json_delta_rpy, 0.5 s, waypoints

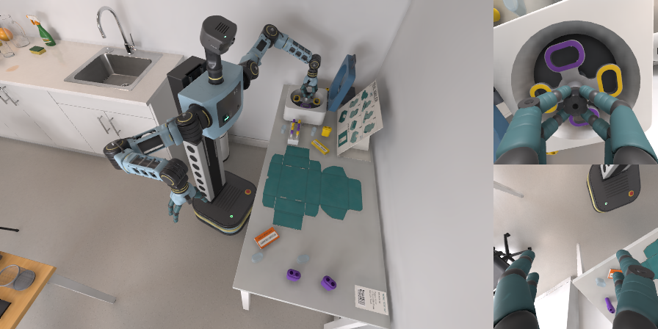R 218 -470 272, 0 0 -100, 34 94 0, 112, tips 19 -66 131, 19 66 131, -19 66 131, -19 -66 131. L 311 604 141, 0 0 -100, -100 1 0, 11, tips 19 13 130, 19 -14 131, -19 -15 130, -19 14 130. Base. Camera 637 -733 1094, -31 53 -79, 86 50 -1

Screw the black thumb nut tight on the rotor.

{"right": {"position": {"x": -0.1, "y": -0.1, "z": 0.0}, "thumb": {"thumb_x": 0.0, "thumb_y": 0.1, "thumb_z": 0.0}, "index": {"index_x": 0.0, "index_y": -0.1, "index_z": 0.0}, "middle": {"middle_x": 0.0, "middle_y": -0.1, "middle_z": 0.0}, "ring": {"ring_x": 0.0, "ring_y": 0.1, "ring_z": 0.0}}, "left": {"position": {"x": -0.1, "y": 0.3, "z": 0.2}, "rotation": {"roll": 0.0, "pitch": 0.1, "yaw": -31.9}, "grip": 0.00, "thumb": {"thumb_x": -0.9, "thumb_y": -7.2, "thumb_z": -2.4}, "index": {"index_x": 0.0, "index_y": 12.8, "index_z": -5.4}, "middle": {"middle_x": 0.0, "middle_y": 13.7, "middle_z": -5.1}, "ring": {"ring_x": 0.0, "ring_y": -14.1, "ring_z": -5.0}}}
